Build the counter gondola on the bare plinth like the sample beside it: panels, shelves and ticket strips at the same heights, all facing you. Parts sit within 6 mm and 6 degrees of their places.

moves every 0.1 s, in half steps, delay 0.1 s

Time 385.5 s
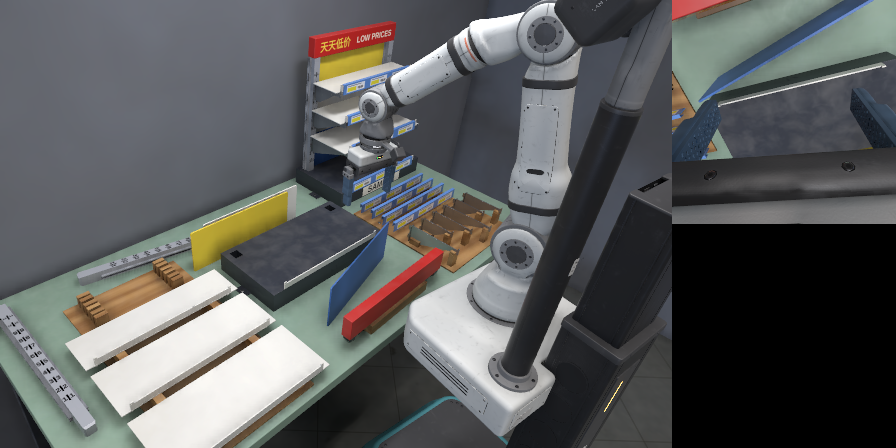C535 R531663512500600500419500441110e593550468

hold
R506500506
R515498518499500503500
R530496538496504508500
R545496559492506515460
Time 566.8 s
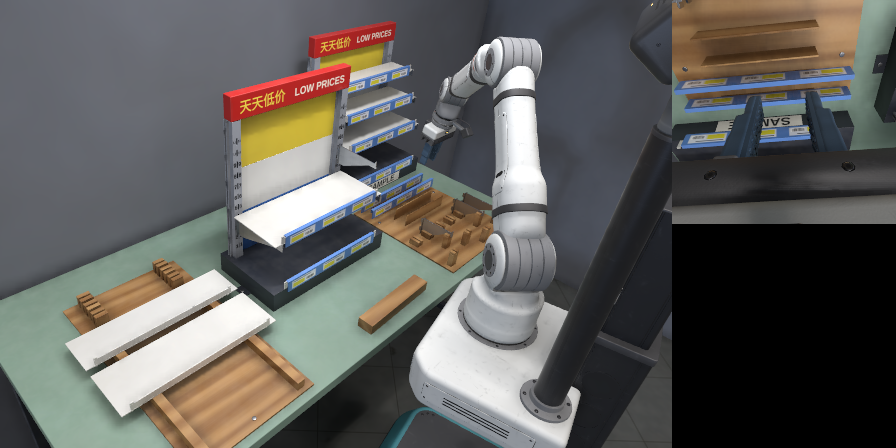C535 R590686603487598512430499428035e600582517

R610570537
R611570534
R613568534
R613568534
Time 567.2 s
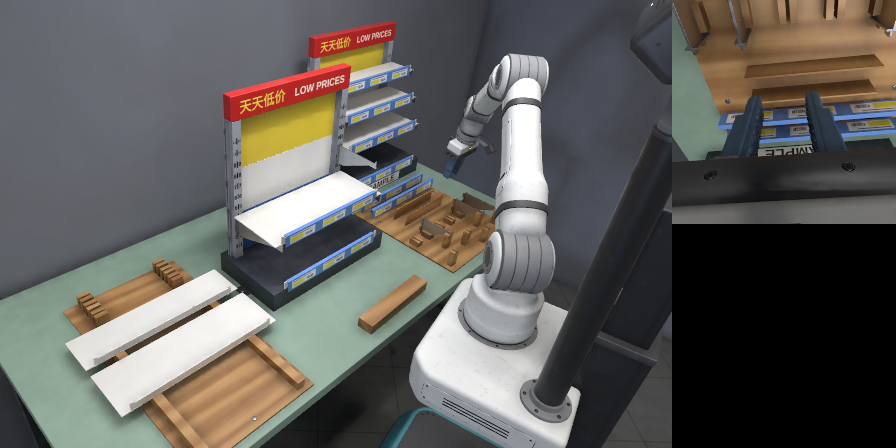C535 R612701610487598512430499428035e612594526

R605562530
R591556526
R568542519
R544528512
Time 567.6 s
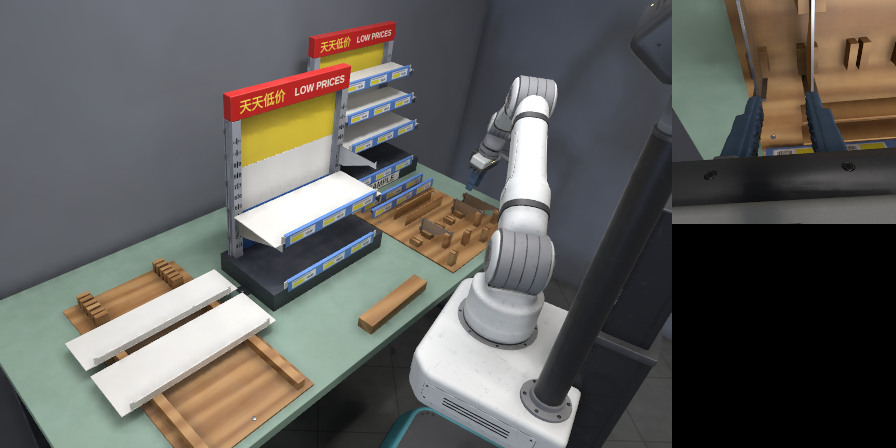C535 R632713616487598512430499428035e622607532

R521512506
R507504502
hold
hold
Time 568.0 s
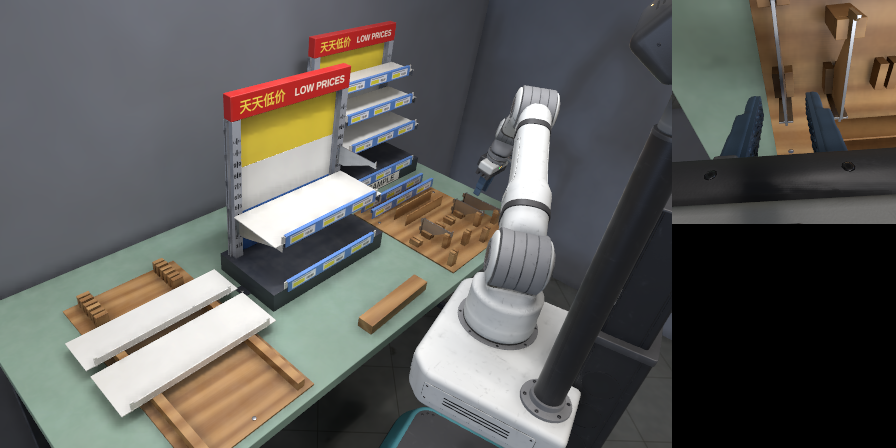C535 R637716617487598512430500428035e624609533

hold
hold
hold
R497498499
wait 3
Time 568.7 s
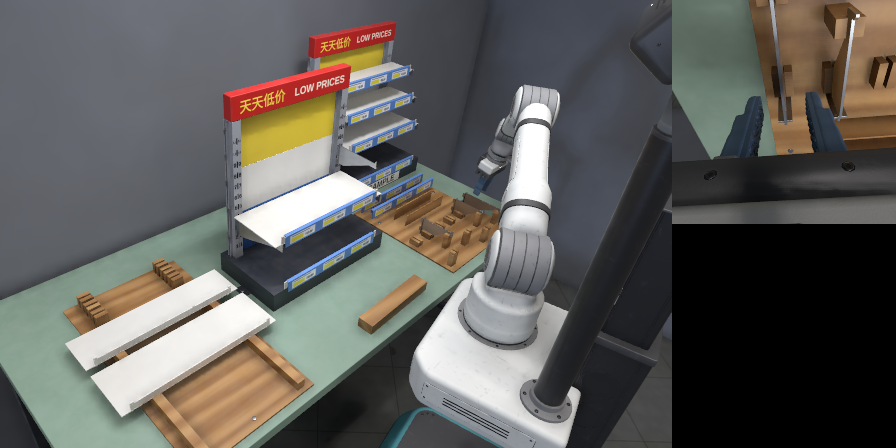C535 R636716616487598512430500428035e623609532

R500510500
R502520499
R502536499498500501500
R504546501
R502552499
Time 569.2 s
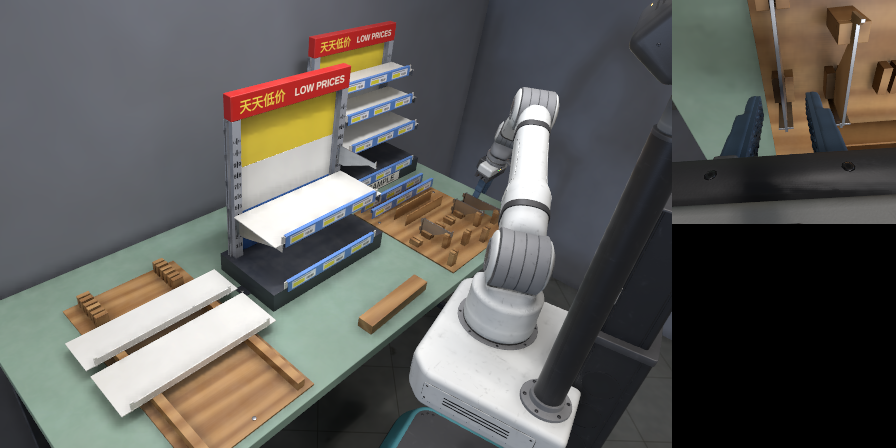C535 R636720616487599511430499428035e624613534

R502548499
R500534500
R500522500499500498465
R500510500
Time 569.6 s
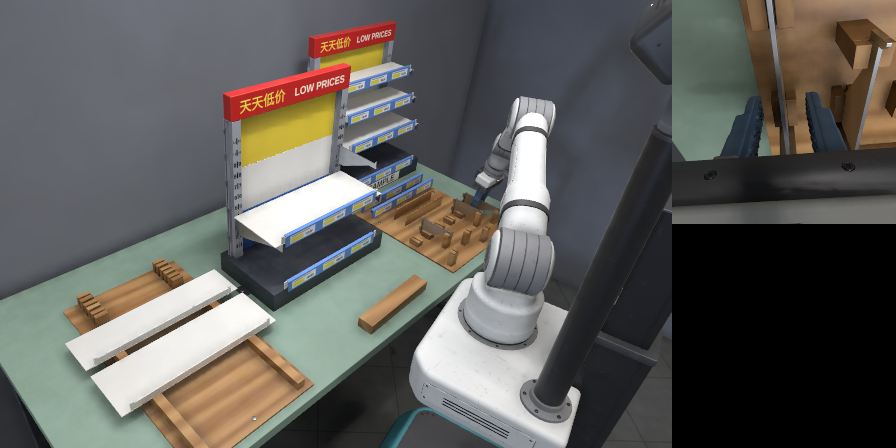C535 R637729616487599511430499428035e624618536

hold
hold
hold
hold
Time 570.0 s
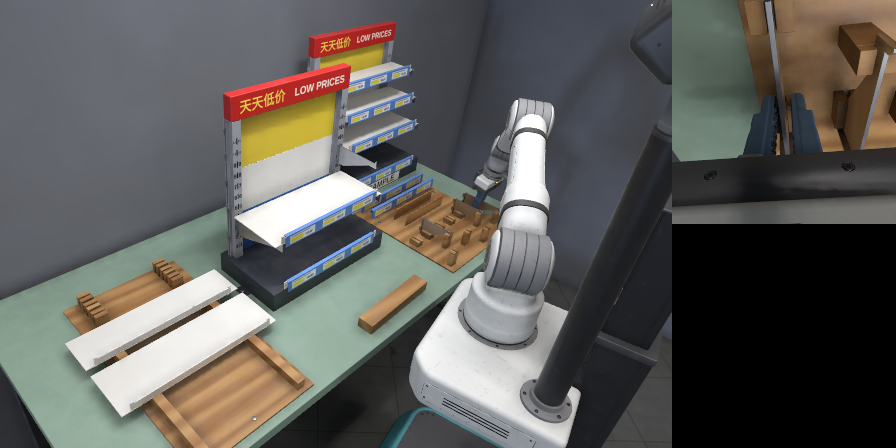C535 R637730616488599511430499428003e624618536

hold
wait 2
R500494500
R500486500
R499470498
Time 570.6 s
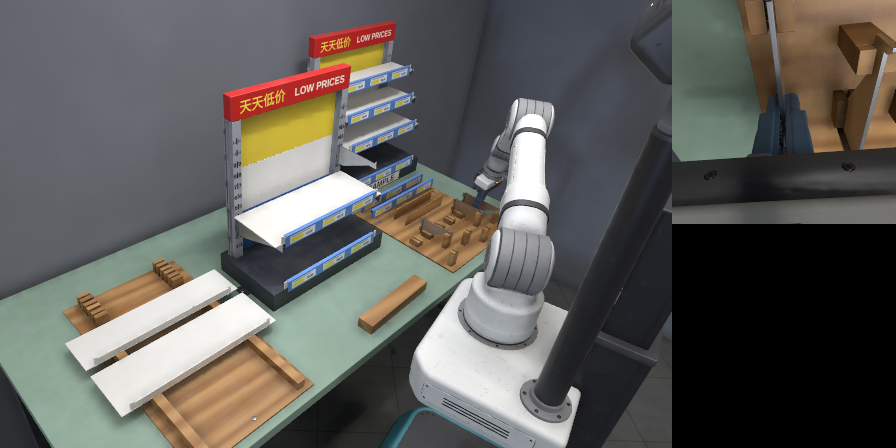C535 R637729616488599511430499428002e624617536

R497456497
R491438492
R482426483498500501500
R466416469
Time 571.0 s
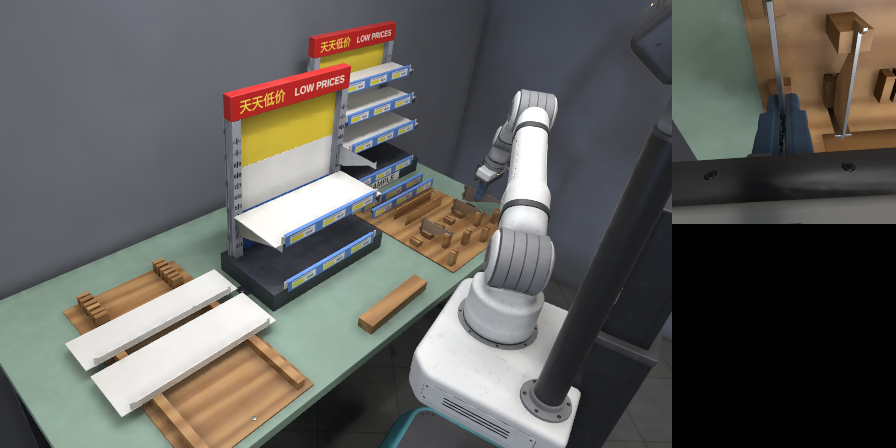C535 R635718615488599511430499428002e623609533

R450410453
R434408436
R424410425
R417418416
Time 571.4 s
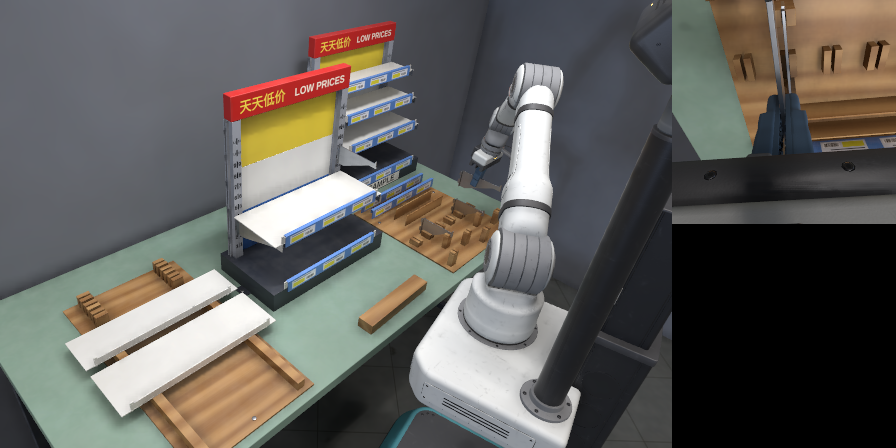C535 R623700603488599511430499428002e615589521

R414422415
R413428411
R408432411498498501500
R405440408
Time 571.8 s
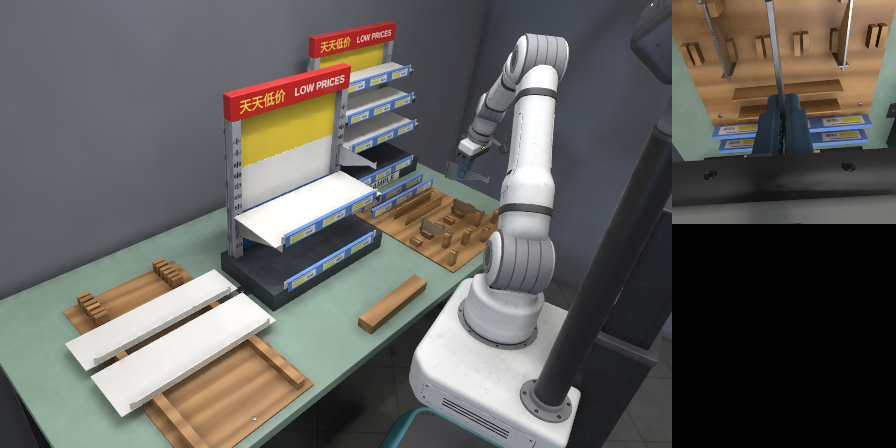C535 R605685586488599511430499428002e605571505

R401446409
R399452408
R396458411
R392468412
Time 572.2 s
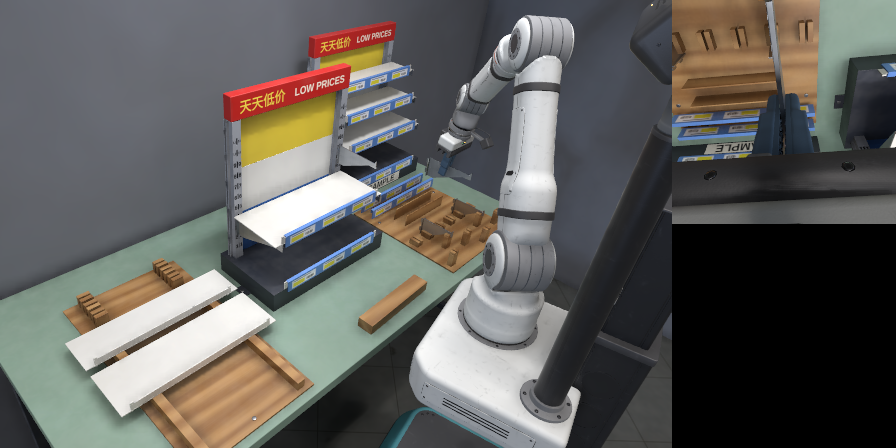C535 R585675568488599511431499428002e597561487

R388476413
R383482417
R381486422
R378492425
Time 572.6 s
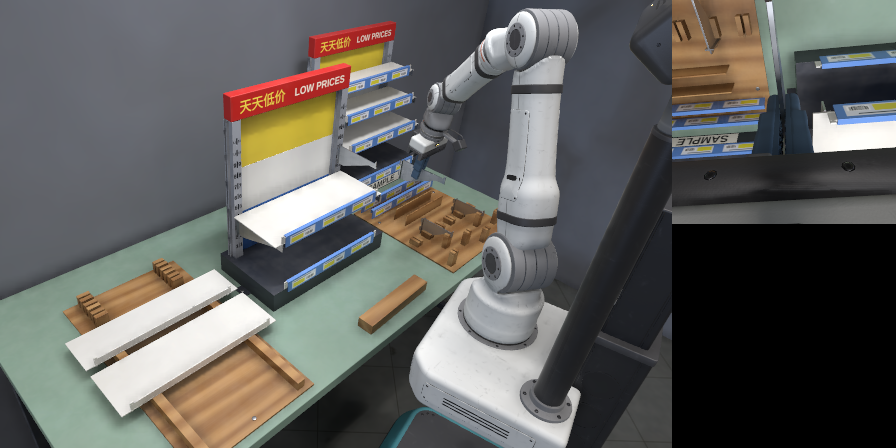C535 R562671552488599510431499428002e591556474

R374498429
R371502432
R369502437
R368504441
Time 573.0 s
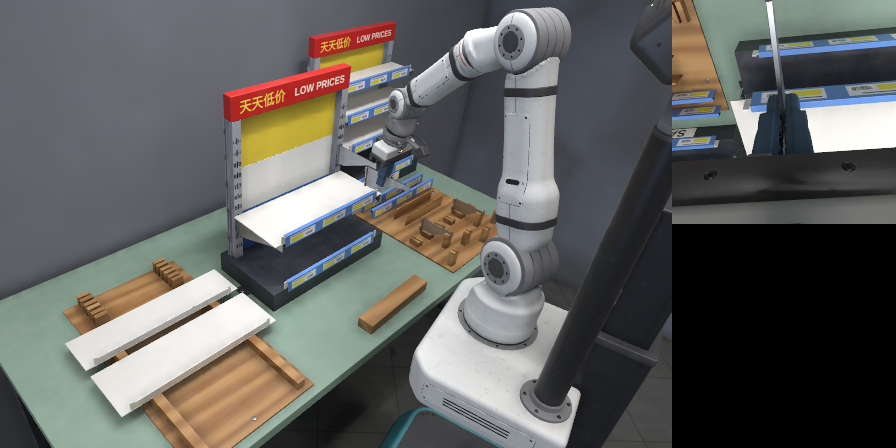C535 R537671538488599510431500428002e584556469

R366506442
R367506444
R363504445
R362504448
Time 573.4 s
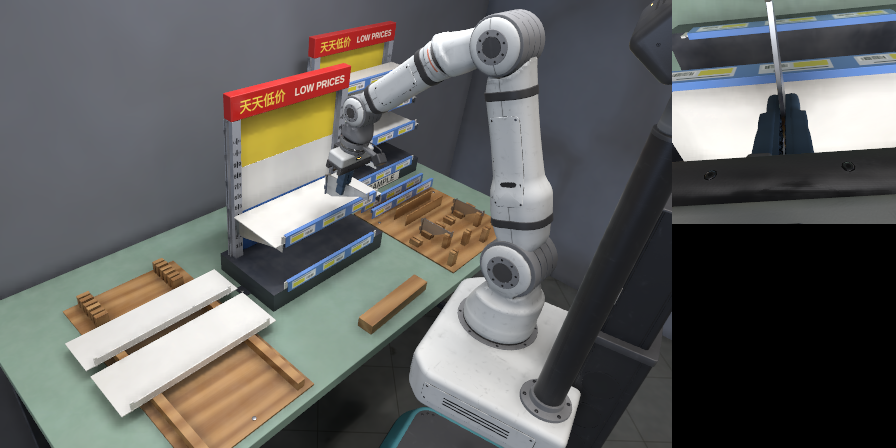C535 R510672527488599510431500428002e573558470

R362506450500502500500
R361506452
R362504454
R374502458
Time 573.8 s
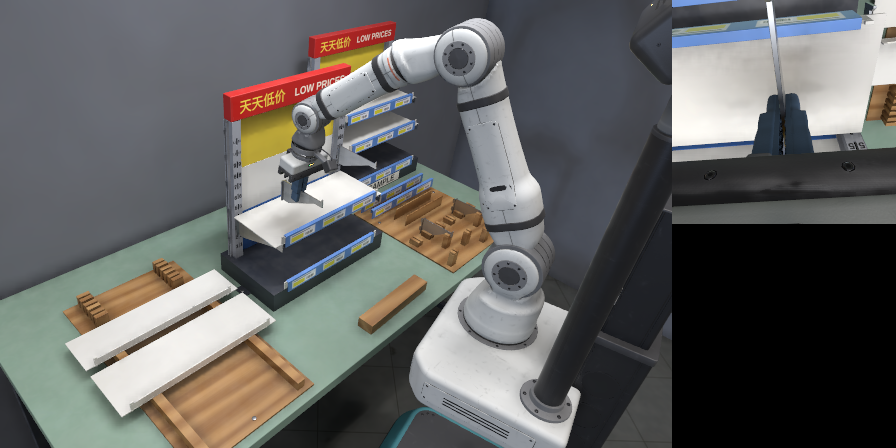C535 R483673517489599511430500429002e557564470

R391502465
R420502476501500502500
R449502486
R477500495
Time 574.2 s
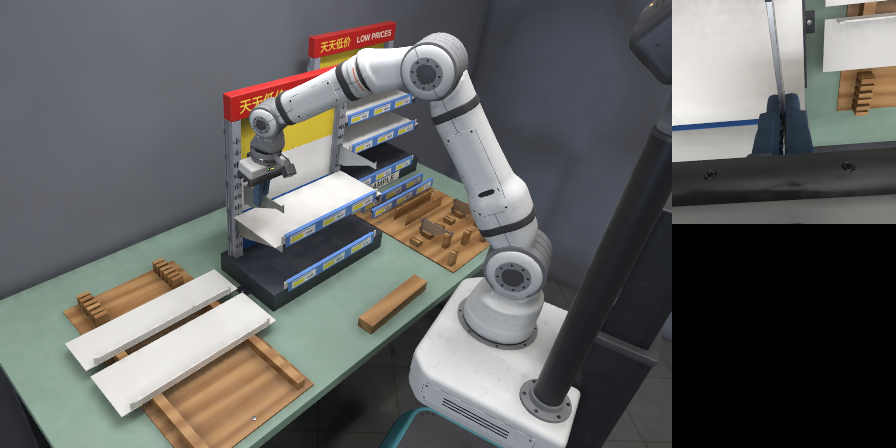C535 R466673512489599511430500429002e547570470

hold
R498500501
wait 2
R498500501
R497500503
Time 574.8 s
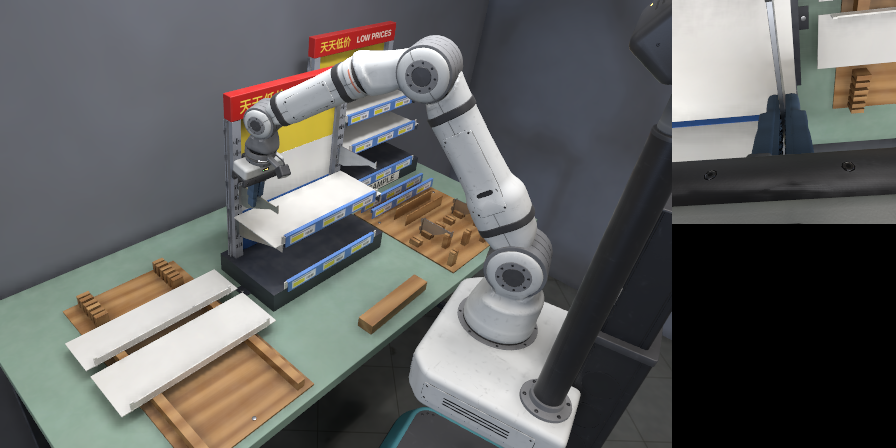C535 R465673512488599511430500429002e546571470

R494500506502500499500
R492500509
R492500507
R494498506
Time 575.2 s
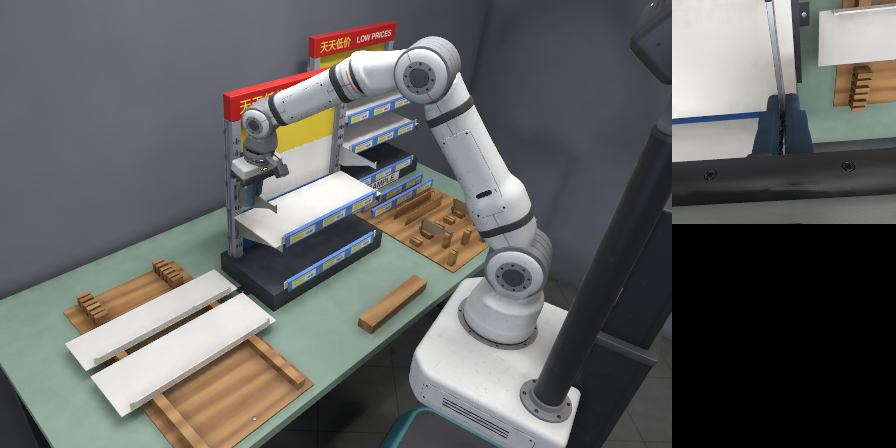C535 R463674513489599512430501429002e545572471

R498498507
hold
R501500508
hold
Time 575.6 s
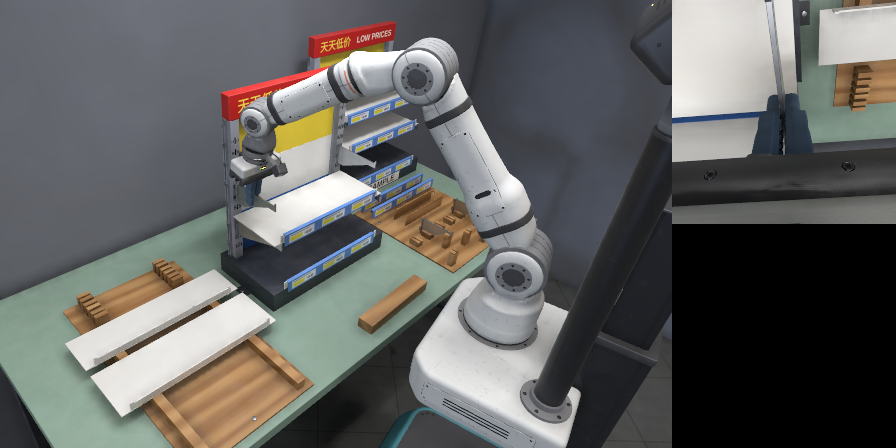C535 R463674513489599511430501428002e545572471

R499498509
R502498506500500500500
R501498504
R499500503
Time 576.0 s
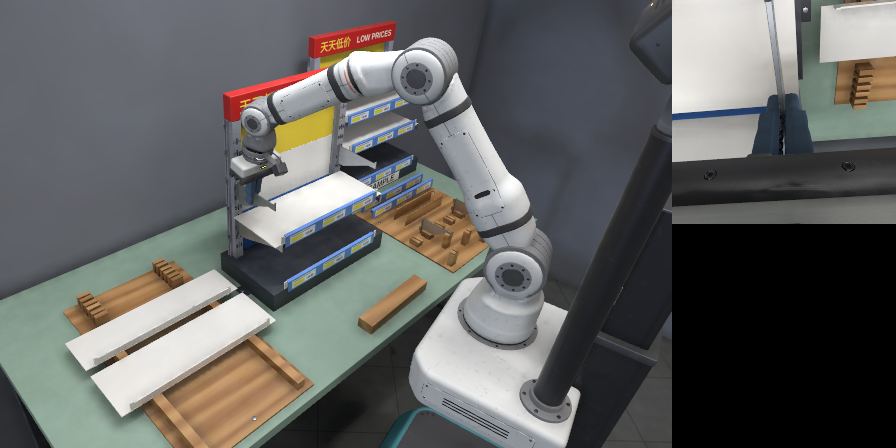C535 R463673515488599511431500428002e545572472

hold
hold
hold
R497498503
R493500504
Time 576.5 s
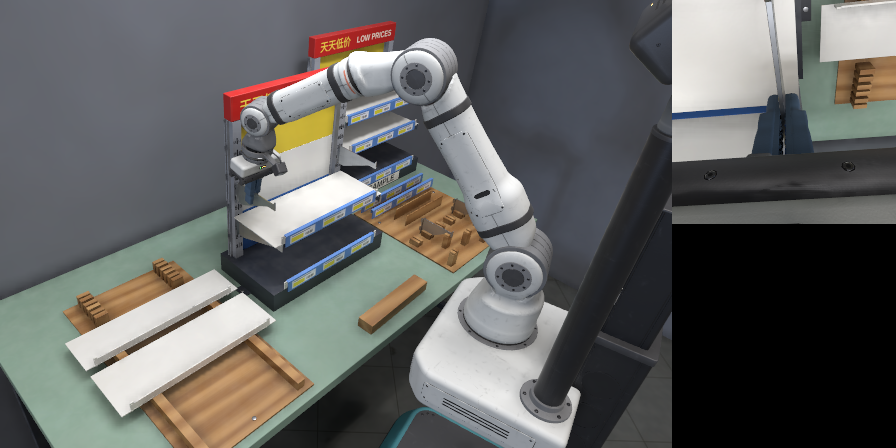C535 R463674515489599512430500428002e544573472

R493504504
R495508504
R497510503
R498512501
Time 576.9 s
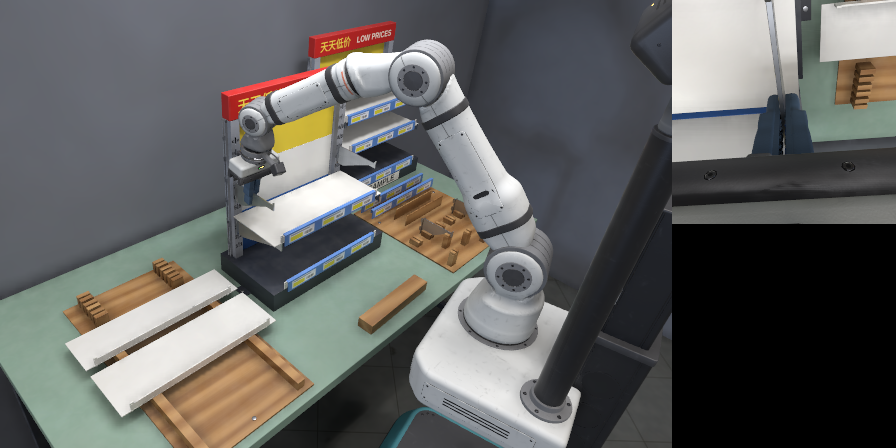C535 R462675515489599511430501428002e543574472

R503510497
R508504493
R508500493
hold
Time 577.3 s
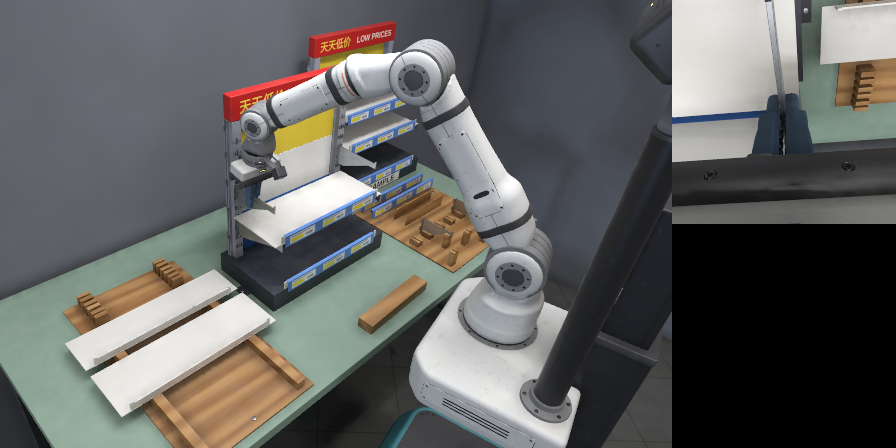C535 R463676515488599512430500428002e544573472

hold
R503500497499500498521
hold
hold
hold
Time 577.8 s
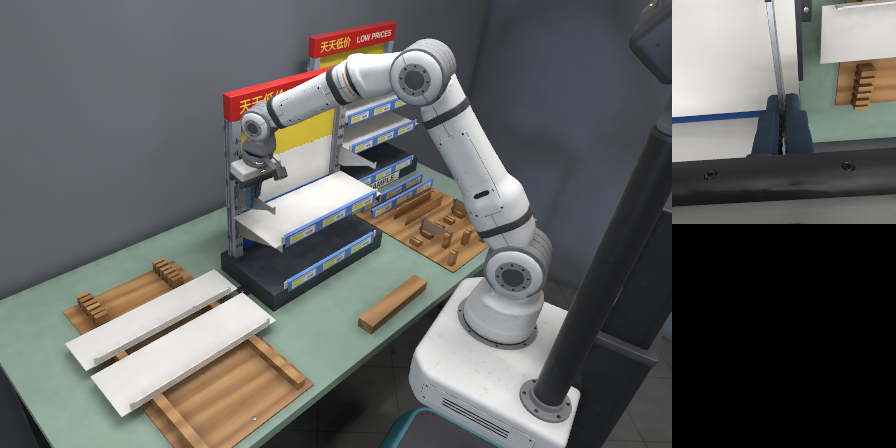C535 R463676514488599512430501428012e544573472

hold
hold
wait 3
R500490500
R500478500
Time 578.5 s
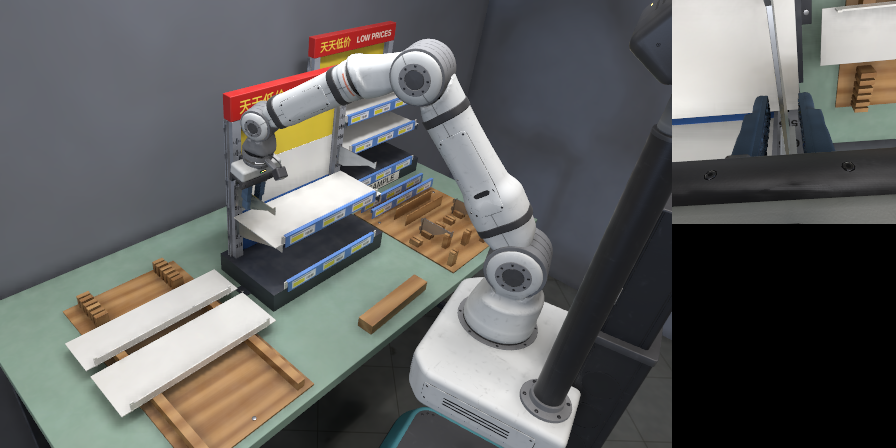C535 R463676514489599512430501428023e544573472

R499462496
R496452489500498500507
R488450466500490500500
R480456441500482500500
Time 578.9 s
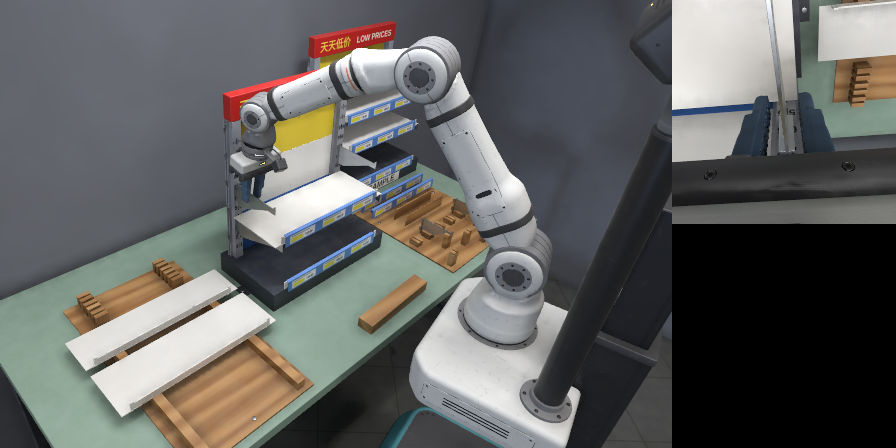C535 R462668513489599512431501428023e546570469

R470474413501468502500
R461496393501454502500
R458526381501440504500
R453550379499432504500
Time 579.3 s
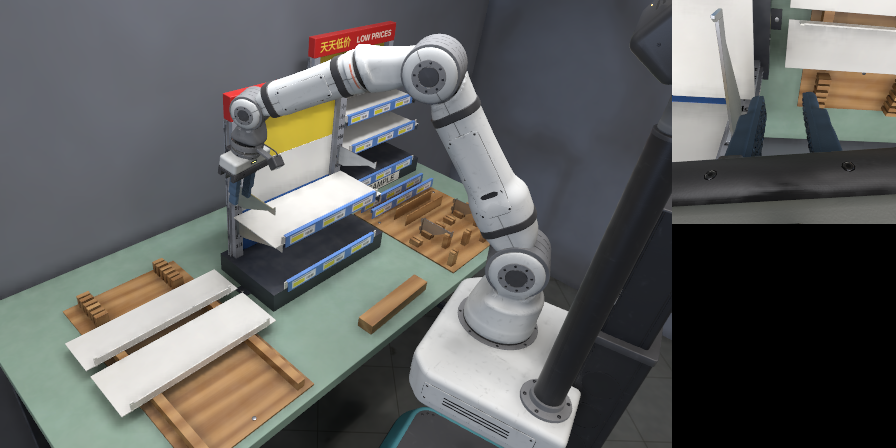C535 R456664495485598509451501413030e545569462

R458570383499430504500
R460580387499430504500
R465588390499430504500
R468590393497432505500
